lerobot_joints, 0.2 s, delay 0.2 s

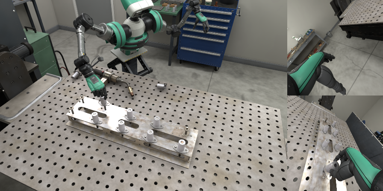R joints 2 130 -30 77 -6 43 134, 472 -606 171, 1 10 -99, 100 -4 1, 14, tips 15 28 124, 15 69 125, 6 45 63, -10 43 56, -22 42 51. L joints 19 56 46 120 69 -115 4, 368 468 230, 0 0 -100, -100 0 0, 96, tips 15 12 123, 21 -106 124, 4 -106 125, -13 -107 122, -28 -104 102. Torso joints 213. Base. Camera 1273 -1040 916, -56 52 -64, 68 73 0
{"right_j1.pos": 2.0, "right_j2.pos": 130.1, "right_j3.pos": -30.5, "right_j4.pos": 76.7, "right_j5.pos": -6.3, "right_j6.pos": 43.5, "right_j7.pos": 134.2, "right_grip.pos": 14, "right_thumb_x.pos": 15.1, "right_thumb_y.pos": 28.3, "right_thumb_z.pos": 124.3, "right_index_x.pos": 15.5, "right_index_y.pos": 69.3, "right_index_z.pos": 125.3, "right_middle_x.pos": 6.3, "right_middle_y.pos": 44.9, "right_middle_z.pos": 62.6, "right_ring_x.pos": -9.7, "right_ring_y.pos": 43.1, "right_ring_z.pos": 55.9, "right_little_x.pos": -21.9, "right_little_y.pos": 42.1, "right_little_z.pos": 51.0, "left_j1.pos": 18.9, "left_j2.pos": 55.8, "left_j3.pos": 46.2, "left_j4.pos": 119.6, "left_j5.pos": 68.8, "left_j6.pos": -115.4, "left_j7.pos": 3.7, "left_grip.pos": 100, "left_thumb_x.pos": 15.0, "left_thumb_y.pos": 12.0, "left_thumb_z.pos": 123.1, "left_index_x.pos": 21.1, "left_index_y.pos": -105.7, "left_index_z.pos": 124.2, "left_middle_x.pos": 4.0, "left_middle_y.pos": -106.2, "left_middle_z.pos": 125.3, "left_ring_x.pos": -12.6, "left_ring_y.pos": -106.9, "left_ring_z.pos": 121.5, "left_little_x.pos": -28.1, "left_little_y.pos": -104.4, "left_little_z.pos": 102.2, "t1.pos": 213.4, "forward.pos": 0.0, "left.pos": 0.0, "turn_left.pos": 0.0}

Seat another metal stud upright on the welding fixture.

{"right_j1.pos": 2.1, "right_j2.pos": 130.2, "right_j3.pos": -30.6, "right_j4.pos": 76.7, "right_j5.pos": -6.4, "right_j6.pos": 43.4, "right_j7.pos": 134.1, "right_grip.pos": 0, "right_thumb_x.pos": 16.9, "right_thumb_y.pos": 45.4, "right_thumb_z.pos": 119.2, "right_index_x.pos": 17.0, "right_index_y.pos": 52.7, "right_index_z.pos": 121.3, "right_middle_x.pos": 6.3, "right_middle_y.pos": 44.6, "right_middle_z.pos": 63.2, "right_ring_x.pos": -9.8, "right_ring_y.pos": 43.2, "right_ring_z.pos": 55.7, "right_little_x.pos": -21.6, "right_little_y.pos": 42.2, "right_little_z.pos": 51.1, "left_j1.pos": 18.9, "left_j2.pos": 55.8, "left_j3.pos": 46.2, "left_j4.pos": 119.6, "left_j5.pos": 68.7, "left_j6.pos": -115.4, "left_j7.pos": 3.6, "left_grip.pos": 100, "left_thumb_x.pos": 15.0, "left_thumb_y.pos": 12.0, "left_thumb_z.pos": 123.1, "left_index_x.pos": 21.1, "left_index_y.pos": -105.7, "left_index_z.pos": 124.2, "left_middle_x.pos": 4.0, "left_middle_y.pos": -106.2, "left_middle_z.pos": 125.3, "left_ring_x.pos": -12.6, "left_ring_y.pos": -106.9, "left_ring_z.pos": 121.5, "left_little_x.pos": -28.1, "left_little_y.pos": -104.4, "left_little_z.pos": 102.2, "t1.pos": 213.5, "forward.pos": -0.1, "left.pos": 0.0, "turn_left.pos": 0.0}
